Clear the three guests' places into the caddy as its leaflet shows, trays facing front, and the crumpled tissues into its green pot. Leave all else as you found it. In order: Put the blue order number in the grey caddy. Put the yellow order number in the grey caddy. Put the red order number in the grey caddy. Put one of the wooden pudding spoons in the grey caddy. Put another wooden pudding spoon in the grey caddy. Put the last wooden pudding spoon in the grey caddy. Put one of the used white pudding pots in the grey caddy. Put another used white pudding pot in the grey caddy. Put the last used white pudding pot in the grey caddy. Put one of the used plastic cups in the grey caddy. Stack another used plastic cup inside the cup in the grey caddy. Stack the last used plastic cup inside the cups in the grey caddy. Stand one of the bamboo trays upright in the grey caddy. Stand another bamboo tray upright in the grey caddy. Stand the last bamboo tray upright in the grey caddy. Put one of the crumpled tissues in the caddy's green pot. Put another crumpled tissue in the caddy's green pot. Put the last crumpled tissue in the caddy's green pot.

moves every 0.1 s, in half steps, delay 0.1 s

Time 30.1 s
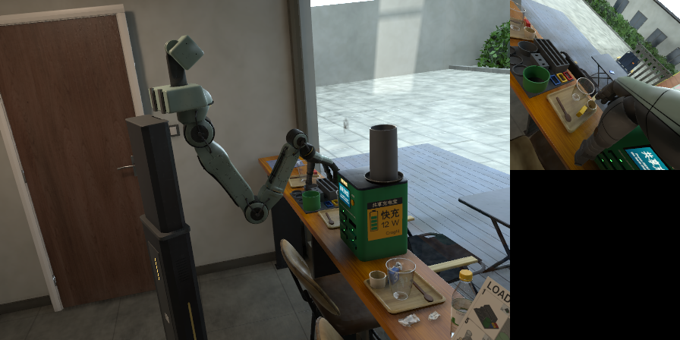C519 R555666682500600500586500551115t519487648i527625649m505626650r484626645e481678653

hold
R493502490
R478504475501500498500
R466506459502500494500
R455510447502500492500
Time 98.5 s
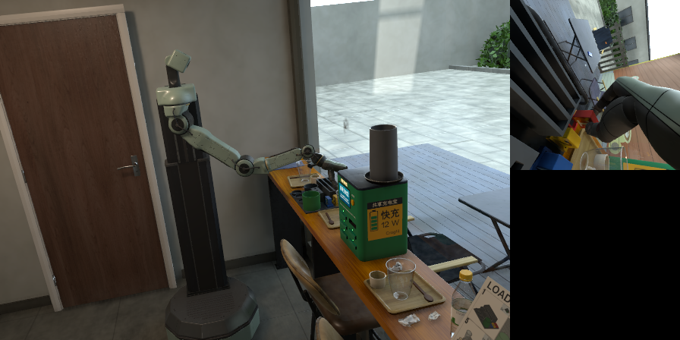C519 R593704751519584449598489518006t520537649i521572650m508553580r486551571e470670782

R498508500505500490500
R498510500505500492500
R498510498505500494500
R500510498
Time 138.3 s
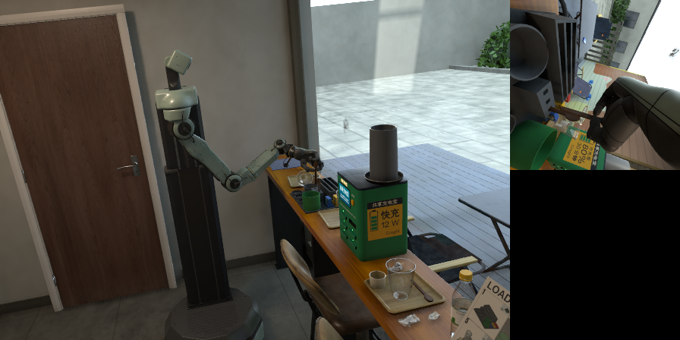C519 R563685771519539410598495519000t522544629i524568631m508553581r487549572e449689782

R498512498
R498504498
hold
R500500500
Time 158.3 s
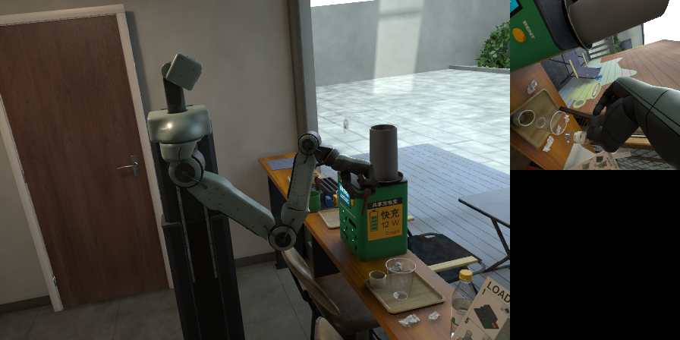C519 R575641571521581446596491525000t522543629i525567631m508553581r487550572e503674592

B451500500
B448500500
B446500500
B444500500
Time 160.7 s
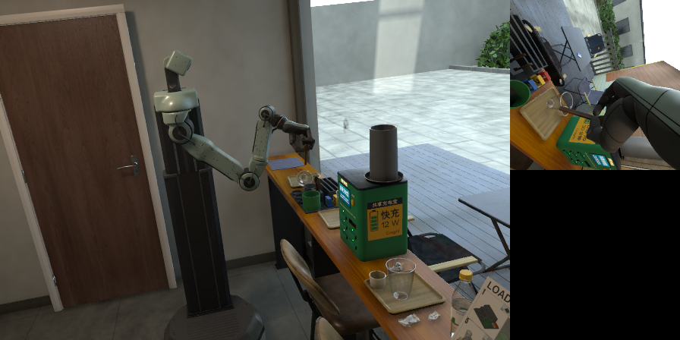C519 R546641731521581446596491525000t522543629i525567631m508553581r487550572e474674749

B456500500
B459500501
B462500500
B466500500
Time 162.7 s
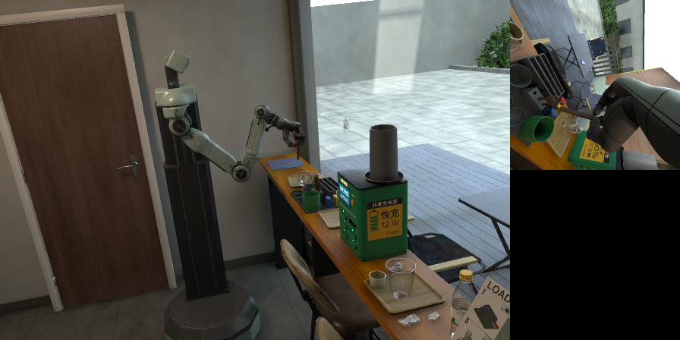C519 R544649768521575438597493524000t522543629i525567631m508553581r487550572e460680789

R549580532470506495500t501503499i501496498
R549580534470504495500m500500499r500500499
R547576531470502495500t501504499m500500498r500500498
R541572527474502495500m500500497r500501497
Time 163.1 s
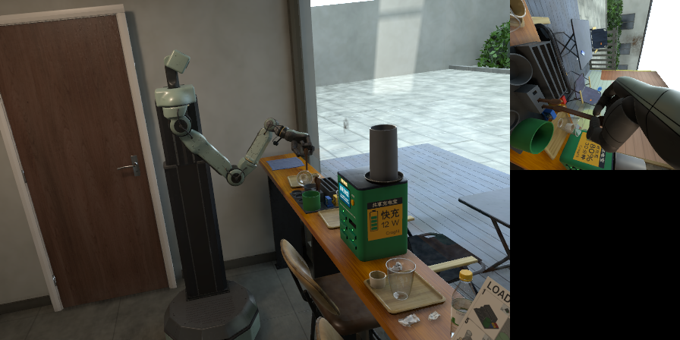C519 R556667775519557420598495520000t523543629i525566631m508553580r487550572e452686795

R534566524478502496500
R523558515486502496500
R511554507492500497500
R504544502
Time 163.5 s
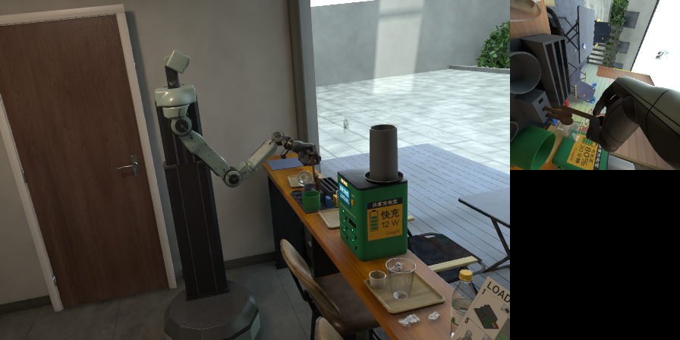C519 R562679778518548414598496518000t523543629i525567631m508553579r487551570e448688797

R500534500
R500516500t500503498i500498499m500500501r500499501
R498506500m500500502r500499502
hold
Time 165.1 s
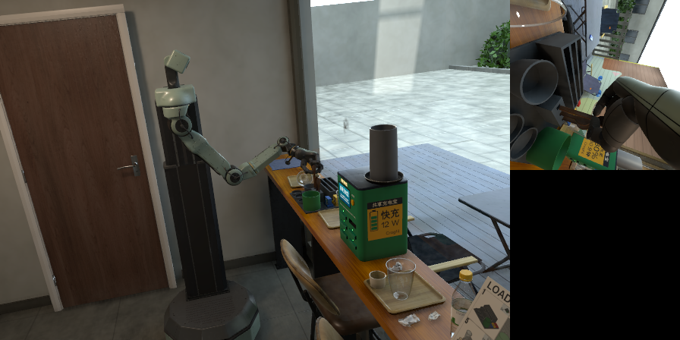C519 R562688779507549413600500509000t522543629i525567631m508553581r487550573e451686799

hold
hold
hold
R500498500500502498500
R500500500
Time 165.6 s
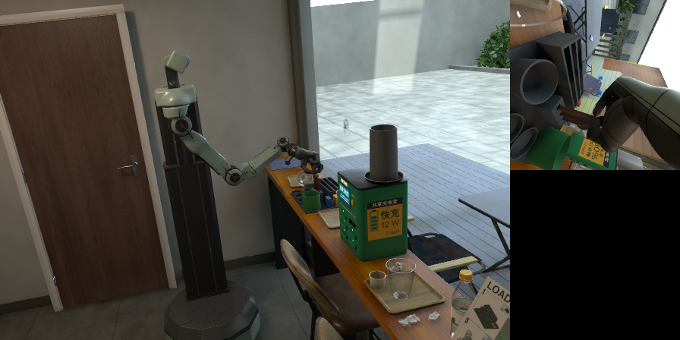C519 R562688779507549413600500508000t522543629i525567631m508553581r487550573e451686799

R500504500
R498508500
R498510500
R500514500
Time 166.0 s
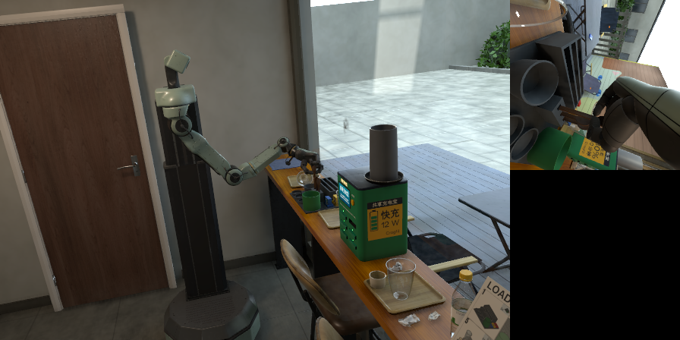C519 R562690779507549413600499508000t522543629i525567631m508553581r487550573e450686799

R500516500
R500510500
hold
hold
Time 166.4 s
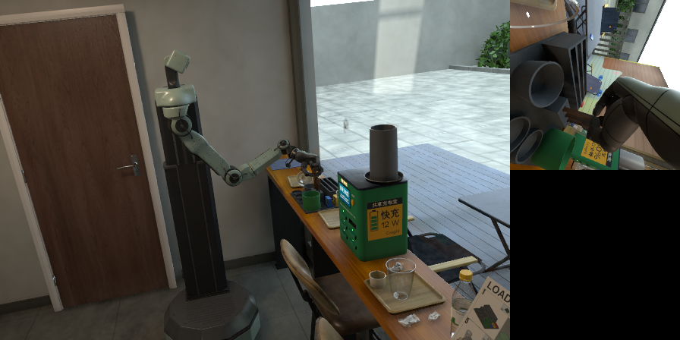C519 R562692779507549413600499508000t522543629i525567631m508553581r487550573e450687799

R500510500502498500500
R500522500
R498528500
R500528500
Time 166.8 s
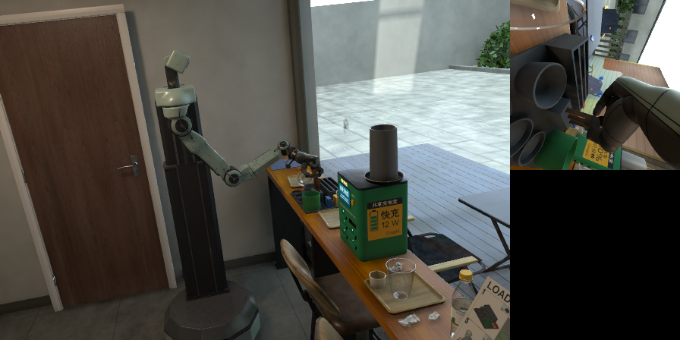C519 R562695779508550413600499508000t522543629i525567631m508553581r487550573e449687798

R500530500
R498528500
R498518500
hold
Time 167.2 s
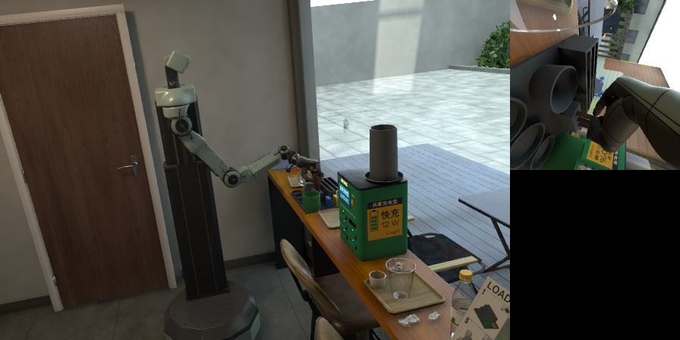C519 R562702779508549413600500508000t522543629i525567631m508553581r487550573e448688798

hold
Rt500502499i500498499m500500501
Rt500501500i500499500m500500501
Rt500499500i500501500m500500499
Rm500500499
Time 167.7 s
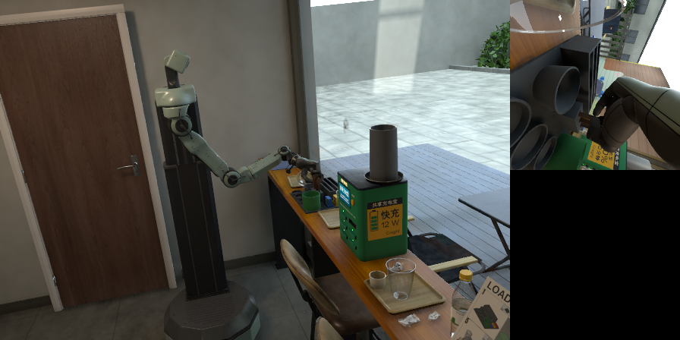C519 R562702779508549413600499509000t522543629i525567631m508553582r487550573e448688798

Rt500498500i500502500
Rt500496500i499505500m500500503r500499503
Rt500496500i499506500m500500506r500499505
Rm500500507r500499505
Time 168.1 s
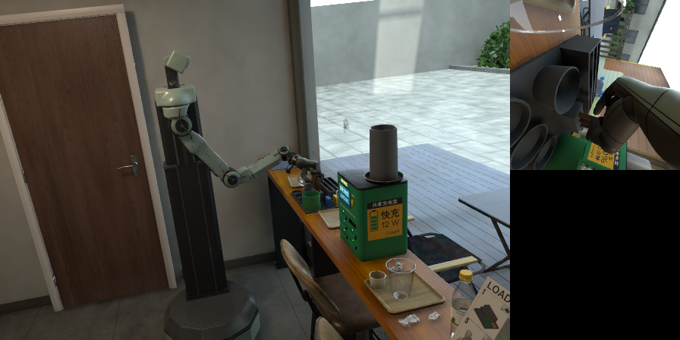C519 R562701779508549413600499509005t522539629i524573631m508553585r487549576e448688798

Rm500500503r500499504
Rm499500502
Rm499500502
Rt500501500
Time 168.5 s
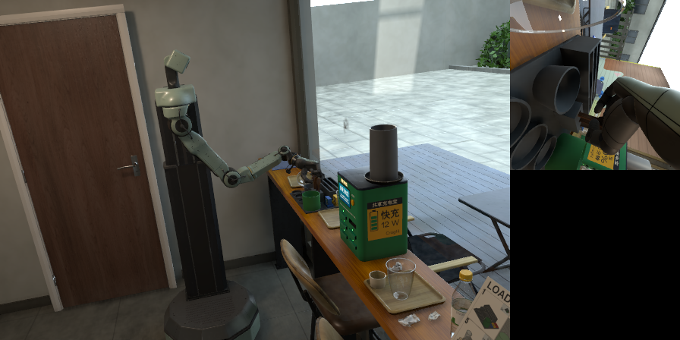C519 R562701779508549413600499509006t522538629i524574631m508552588r487548579e448688798

Rm500500501
hold
hold
R498488518502496502500
R496480536504492504500
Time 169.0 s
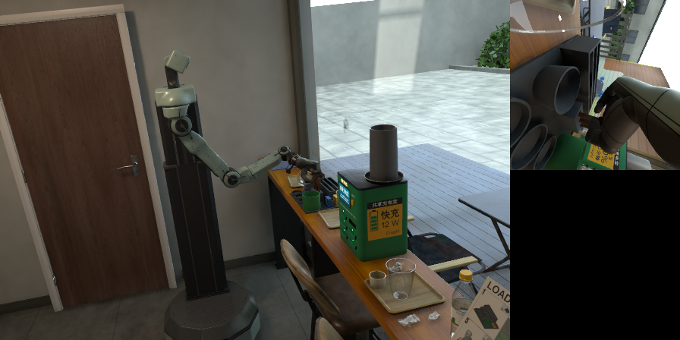C519 R562701779508550414600500509005t522539629i524574631m508552589r487548579e448688798

R495482546507486507500
R495490546509482509500
R497496528505486507500
R499498508
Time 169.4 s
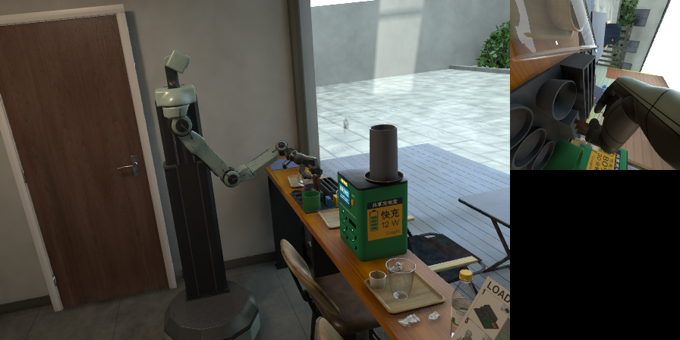C519 R561698789515554417598504520005t522539629i524574631m508552589r487548579e447688800

R500500500502500500500
hold
hold
Rt500496504i500504505m500500505
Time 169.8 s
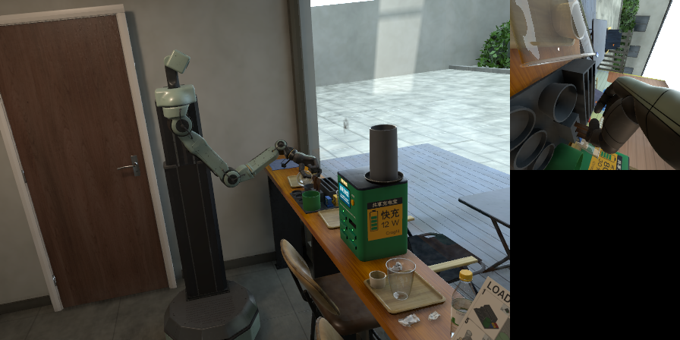C519 R561698789515555418598505521005t522539629i524574631m508552589r487548579e447688800

Rt500483516i498520517m499502523
Rt500464520i500537519m498526549
Rt499458513i507539511m500564552
Rt499467503i506525502m499561534
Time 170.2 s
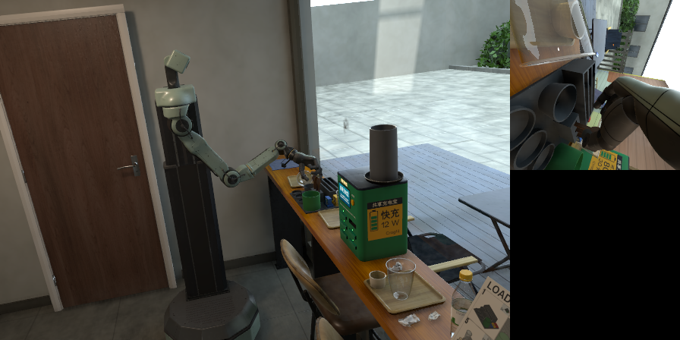C519 R561698789515555418598505521088t522498650i527616651m506595647r487548579e447688800

Rt498483498i506513498m502541509
Rt498493498i503506498m502520500
hold
hold
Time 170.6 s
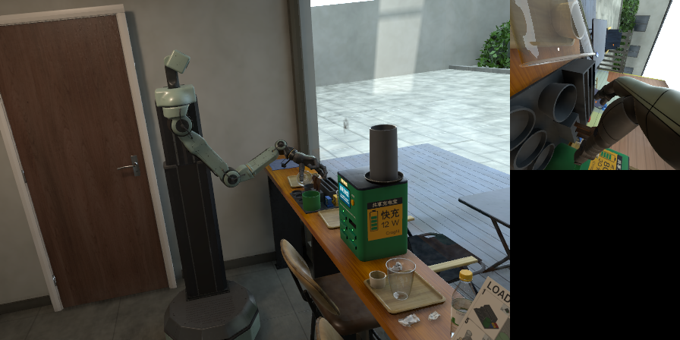C519 R561698789515555418598505521115t520487647i531625649m508625650r487548579e447688800

Ri500501500
R500500502500498500500t500507501i500494501m500497500
R501496508504494504500t500511501i500490501m500494500
R500494518507488507500t500513501i500488501m500491500
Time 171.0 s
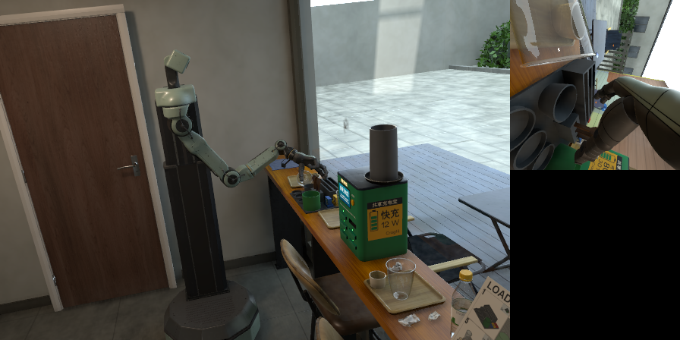C519 R561698790516556419597506523108t520493648i531619650m508623650r487548579e447688800

R501492524511480509500t500511500i500490500m500490500
R501490528513476512500t500511500i500490500m500489500
R502488534515474514500i500489500m500489500
R503490541516470516500t500508500i500495500m500489500
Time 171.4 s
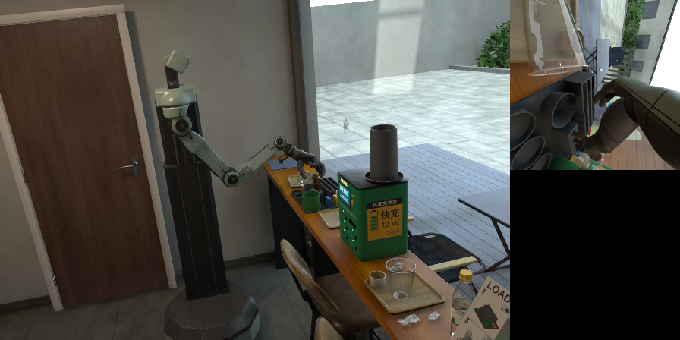C519 R562696797524565428591511541081t520507648i531605650m508609650r487548579e448688799

R505492543518466516500i500495500m500495500
R503494543518464518500i500497500m500495500
R503494543518464518500i500499500m500499500
R505496543520464518500t500499500i501500500
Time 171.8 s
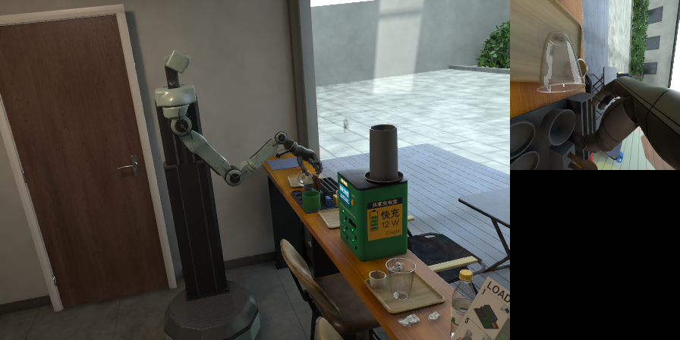C519 R563695808533577445575515565070t520512648i531601650m508602650r487548579e452685797

R505498545520464518500t500501500i500499500m500498500
R507498543520464518500t500504500i500498500
R507500543520464520500t500501500i499500500m500499500
R505500543520464520500i500499500m500499500
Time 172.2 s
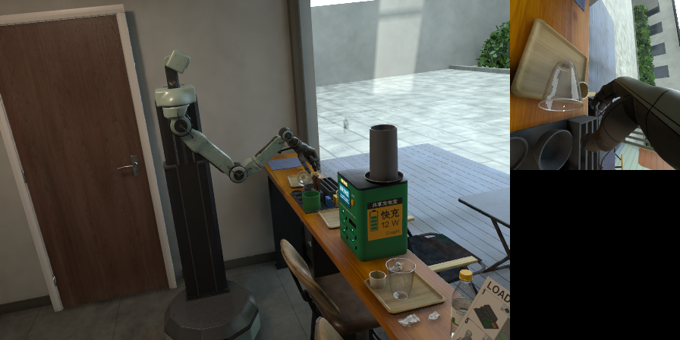C519 R565695820533589468548513587067t520514649i530600650m508601650r487548579e460680795

R505502543518464518500i500500499
R505504541518466518500i501500500
R506504539518468518500
R506508537516470516500
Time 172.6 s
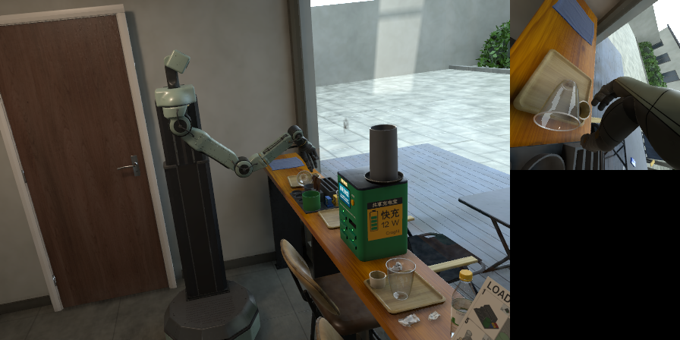C519 R566696830526596488522506597068t520513649i531600650m508600650r487548579e469671793

R509520529515474514500i499500500
R510530521513480512500
R509538513507488507500
R508538505504494502500
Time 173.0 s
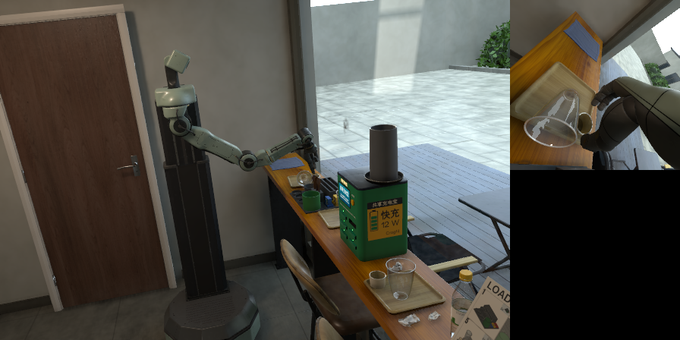C519 R567704835520598497509501600068t520513649i530600650m508600650r487548579e475664793

R504520502
R500504500
hold
hold
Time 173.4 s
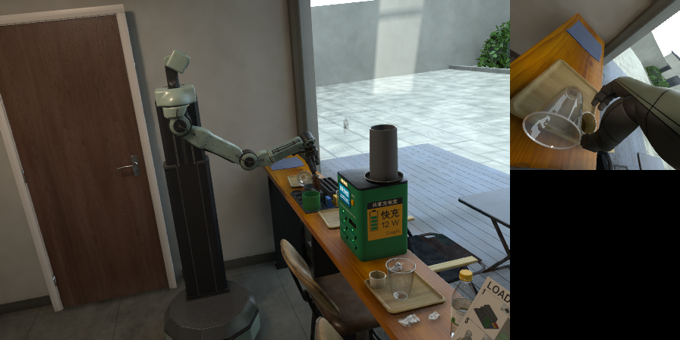C519 R568705835521598498509500600068t520513649i530600650m508600650r487548579e475664793

R502512498
R506524499
R506528499
R504526498
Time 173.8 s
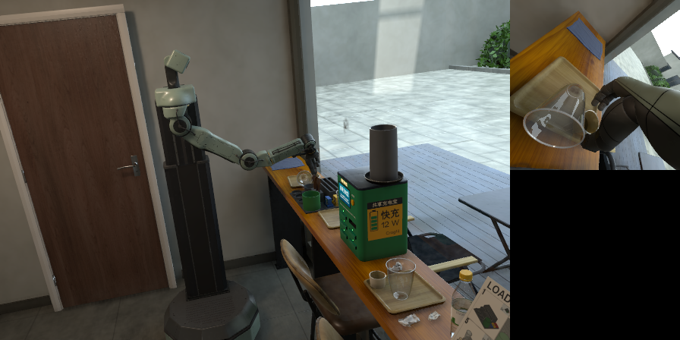C519 R569710835520598498509500600068t520513649i530600650m508600650r487548579e475664792

R502522498
R502516500
R502508500
hold
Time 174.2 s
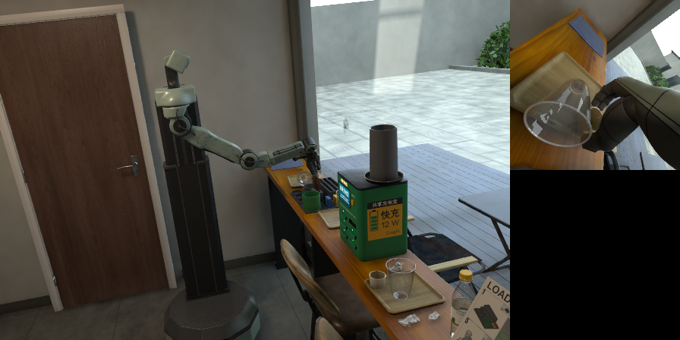C519 R569713835521598498509500600068t520513649i530600650m508600650r487548579e475664792

hold
Rt500502500i500498500m500498500
Rt500505500i500495500m500495500
Rm500495500
Rt500505500i500495500m500495500
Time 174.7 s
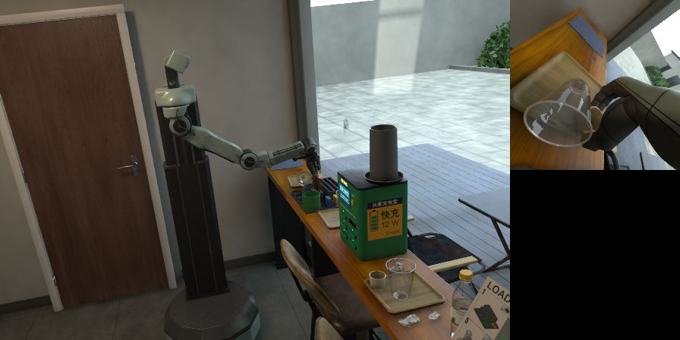C519 R569713835521598498509500600060t520517649i530596650m508596650r487548579e475664792

Rt500504500i500495500m500495500
Rt499504500i500495500m500495500
Rt499503500i500495500m500495500
Rt500504500i500495500m500495500
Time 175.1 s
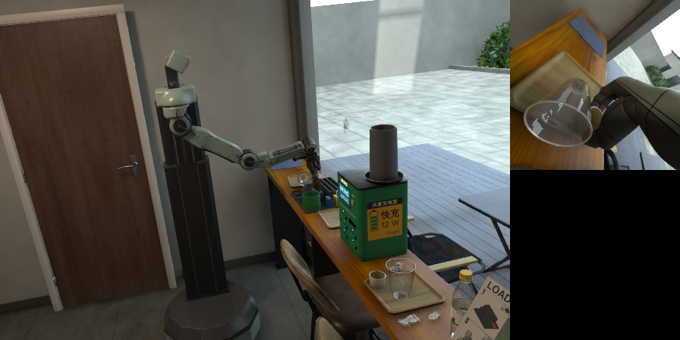C519 R569713835521598498509500600050t519520649i530590650m508590650r487548579e475664792

Rt500499500i501500500m500499500
Rt500504500i500499500m500499500
Rt501508499i500498499m500498499r500500497
Rt501511498i499495499m500496498r500500496
hold
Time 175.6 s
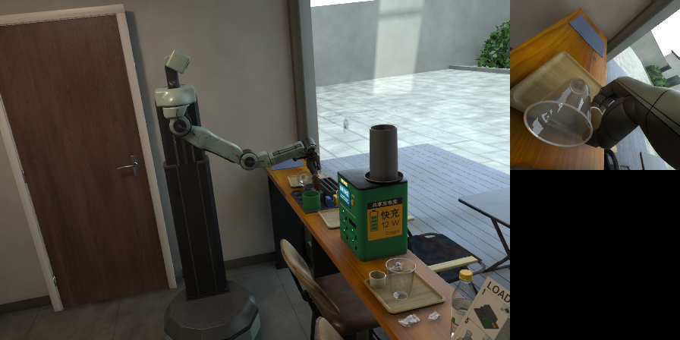C519 R569713835521598498509500600048t520522648i531589650m508589650r487548576e475664792

Rt500510499i500494500m500494499r500500497
Rr500500497
Ri500494499r500500497
Rr500501497
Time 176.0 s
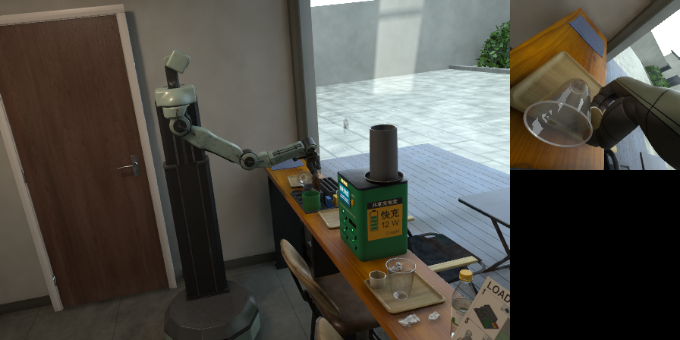C519 R569713835521598498509500600048t519522649i531588650m508588650r487548572e475664792

R500498500i499495499r500501497
R502484504t501509499i499496500m500496499r500501497
R501468506t501508499r500501497
R500454504500502500500r500501498
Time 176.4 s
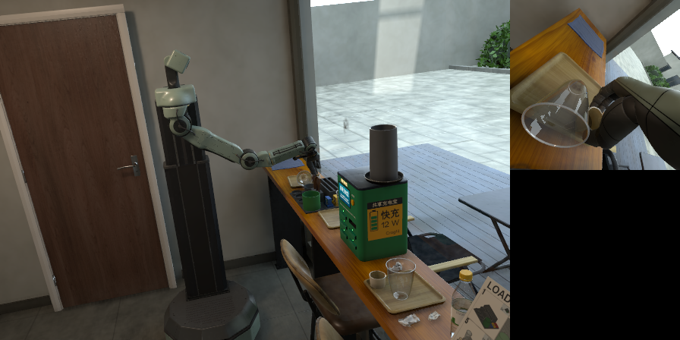C519 R570709836521598498509500600048t520522649i531589650m508588650r487550569e476663793

R498444500500506500500i500496499r500502499
R493436491500510500500t500507499m500497499
R488430481500514500500
R480422467500518500500
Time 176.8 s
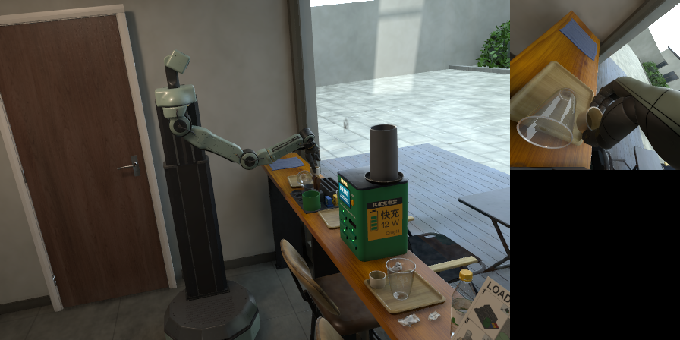C519 R568694833521598496518500598048t520521649i531588650m508588650r487552568e475664792

R473420457500522502500
R458440447500522502500
R441468437500520502500i499497499
R432490428500522502500r500499501
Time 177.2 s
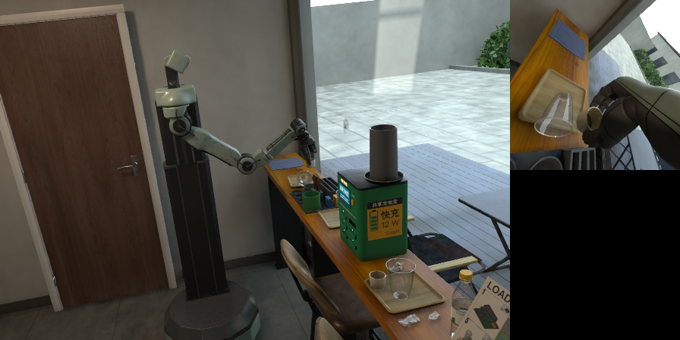C519 R559683822520598494532499595048t519521649i531589650m508588650r487552568e470671788

R427506419498524502500
R430526424498522502500i500497500
R441546433500522502500
R454560446500520502500
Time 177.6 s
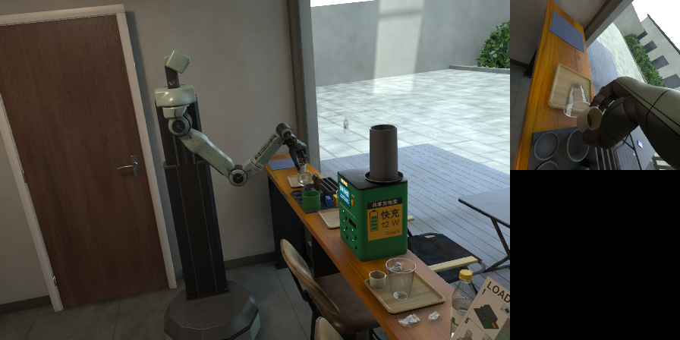C519 R543690804519598490550499587048t520522649i531589650m508589650r487551569e456685781

R463562458500516502500
R473558469498512502500
R484554480498508502500
R491548491
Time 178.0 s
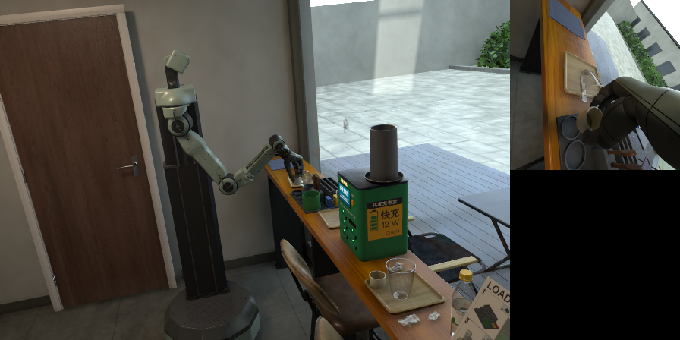C519 R538702798517598488557500582048t520522649i531589650m508589650r487551569e444692779

R496540498
R500526500
R500510500
hold
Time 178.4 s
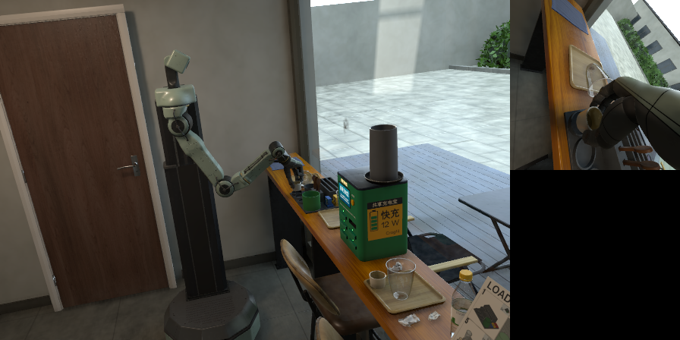C519 R537707798517598488557500582048t520522649i531589650m508589650r487551569e441694779

hold
hold
R500506500500500502500
R500514500500502504500
R500514500500500504500
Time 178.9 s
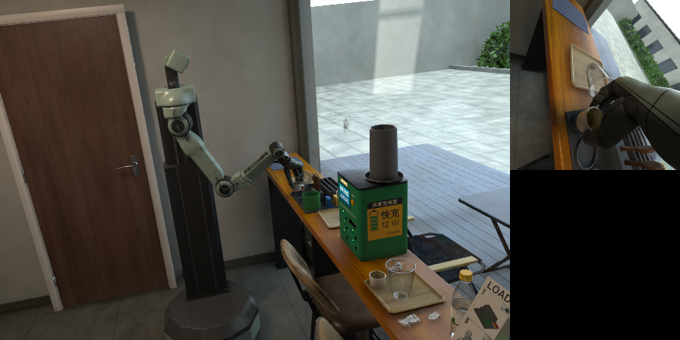C519 R537709798515598488557501582048t520522649i531589650m508589650r487551569e441694779

R500512500
R500514498
R500518500
R498512500
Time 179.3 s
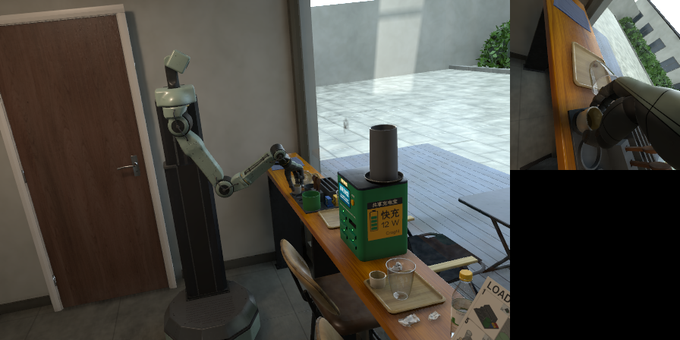C519 R537713798514598488557502582048t520522649i531589650m508589650r487551569e440694779

hold
hold
R500500500t500505500i500497500m500497500
Rt500502500i500499500m500499500
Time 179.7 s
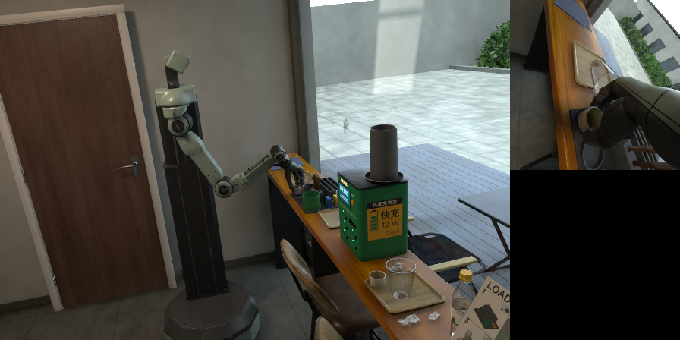C519 R537713798515598488557502582048t519521649i531589650m508589650r487551569e439695779

Rt500499500i500501500m500501500
hold
Rt500499500i500501500m500501500
Rt500499500i500501500m500501500
Rt500497500i500503500m500503500
Rt500495500i500506500m500506500r500499503
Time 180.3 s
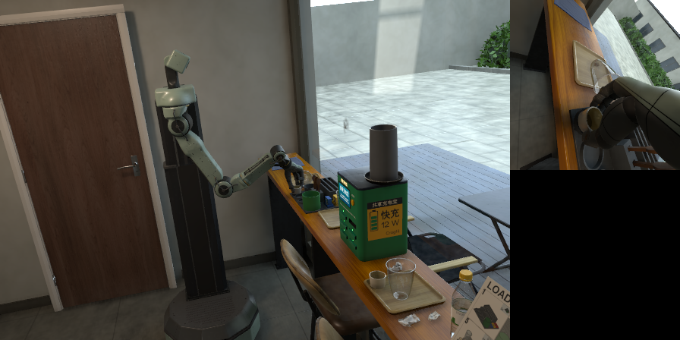C519 R537713798515598488557502582055t519518649i531592650m508592650r487551569e439695779

Rt500496500r500499506
Rt500498500r500499507
Rr500499506
Rr500499505
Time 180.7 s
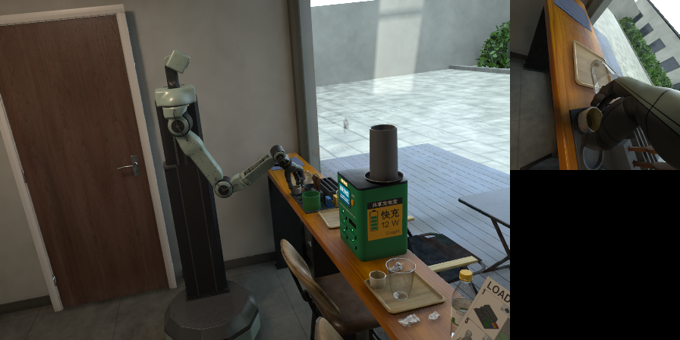C519 R537713798515598488557502582062t519515649i531596650m508596650r487549577e440695779

hold
hold
R500476500
R498454496500502500500t500499500i499502500m500502500
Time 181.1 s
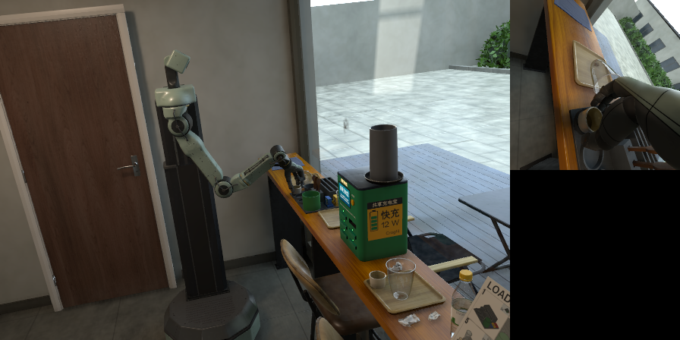C519 R537711798515598488557502582062t519515649i531596650m508596650r487548579e440694779

R492444479500504500500t500497500i499503500m500504500
R485444456500506500500i500503500
R476460425502510500500
R467480400502514500500
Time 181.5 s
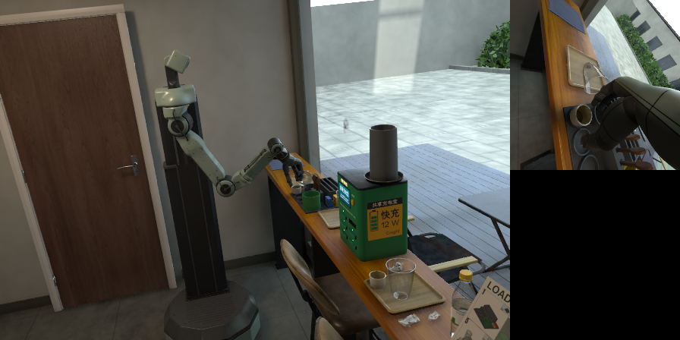C519 R533699785515598488562501578068t519513649i531599650m508600650r487548579e442693775

R463492385500514500500
R463494379500516500500
R467494384500516500500
R470494390498514502500
